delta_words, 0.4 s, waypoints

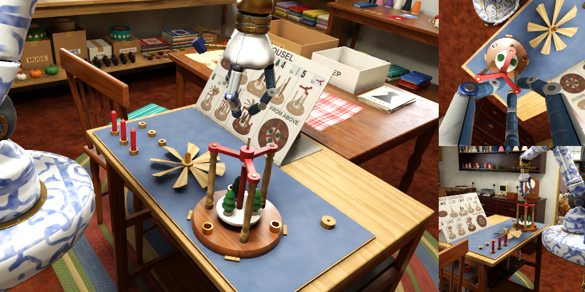R 72 324 674, 0 100 -2, 52 2 86, 23, tips 0 -20 145, 17 9 145, -16 10 145. Base. Camera 606, 4 52 85, 100 -9 0

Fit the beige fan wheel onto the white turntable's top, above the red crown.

R left 59 down 44 away 84 tipaway 1 cw 13 open 8t500497501i504502502m496502502 B501500500
